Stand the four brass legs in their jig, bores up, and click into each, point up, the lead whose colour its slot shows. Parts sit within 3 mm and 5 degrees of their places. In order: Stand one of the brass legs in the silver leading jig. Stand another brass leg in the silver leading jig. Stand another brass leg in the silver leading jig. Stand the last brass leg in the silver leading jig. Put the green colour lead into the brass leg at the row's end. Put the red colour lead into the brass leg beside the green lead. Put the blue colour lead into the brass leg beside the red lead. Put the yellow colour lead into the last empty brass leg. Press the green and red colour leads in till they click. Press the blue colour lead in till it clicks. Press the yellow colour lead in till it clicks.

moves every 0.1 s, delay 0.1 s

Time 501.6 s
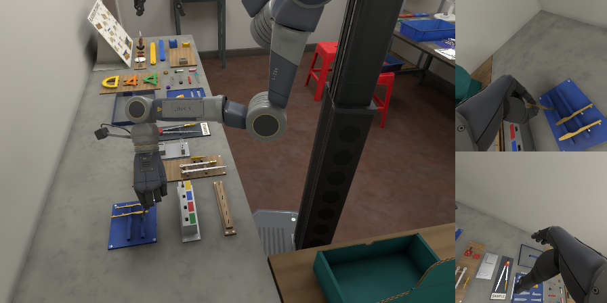C538 R454559477500600500400500507096t515488623i521606624m504606625r487607622l472604602e528558448 L448652388499600500481500598000t515462624i516447625m506456570r490459563l479460556e523598407

L503482501499500502500
L503484501499500504500
L502490501
hold
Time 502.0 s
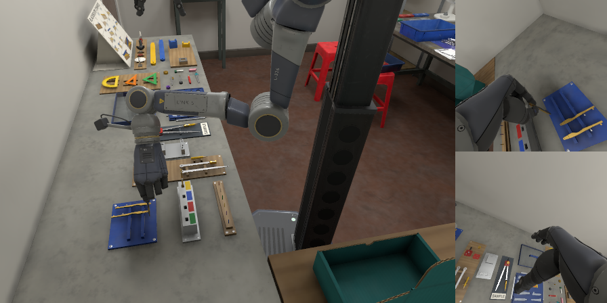C538 R454559477500600500400500507096t515488623i521606624m504606625r487607622l472604602e528558448 L449645388496600499481500598000t515462624i516446625m506456570r490459563l479460556e524598407

L500499501500500501500
hold
hold
L501498502500506499500
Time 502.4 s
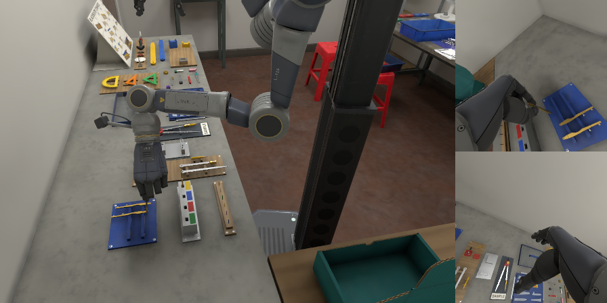C538 R454559477500600500400500507096t515488623i521606624m504606625r487607622l472604602e528558448 L449645388495600499481500598000t515462624i516446625m506456570r490459563l479460556e525598407

L500497503500514498500
L500497505500525496500
L499496507499534495500
L499495508499540494500
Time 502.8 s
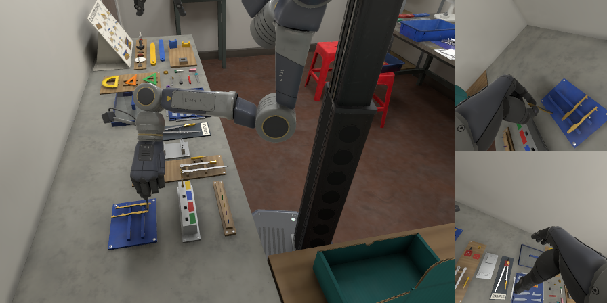C538 R454559477500600500400500507096t515488623i521606624m504606625r487607622l472604602e528558448 L449644390500600500509500600000t515462624i516446625m506456570r490459563l479460556e528599407

L499494509500542494500
L499494510500543494500
L499495509499543494500
L499495509499543494500
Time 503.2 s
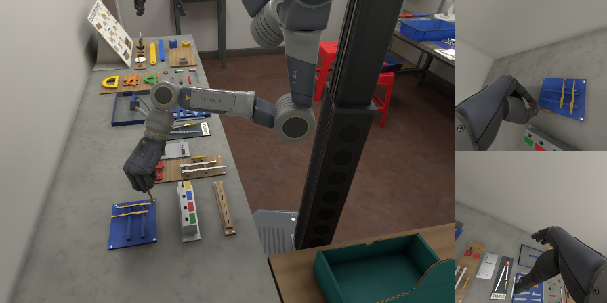C538 R454559477500600500400500507096t515488623i521606624m504606625r487607622l472604602e528558448 L448642393508600497566497575000t515462624i516446625m506456570r490459563l479460556e539599407

L500495509499543494500
L505496510500544497500
L510497509501544500500
L516498509502542503500
